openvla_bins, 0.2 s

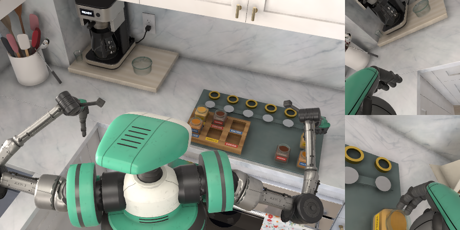R 554 79 1565, 2 71 71, 73 -49 47, 38, tips 15 22 124, 24 75 125, 6 75 125, -10 40 63, -21 40 56. L -330 27 1457, 2 71 70, 11 70 -71, 96, tips 15 12 123, 21 -106 124, 4 -106 125, -13 -107 122, -28 -104 102. Base. Camera 1258, -2 -71 -70

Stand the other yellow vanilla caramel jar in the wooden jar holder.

105 108 115 128 128 128 61 128 128 128 128 127 128 128 128 128 128 128 127 128 128 128 128 128 128 128 128 128 255 128 128 128 128 128 128 128 128 128 128 128 128 128 128 128 128 128 128
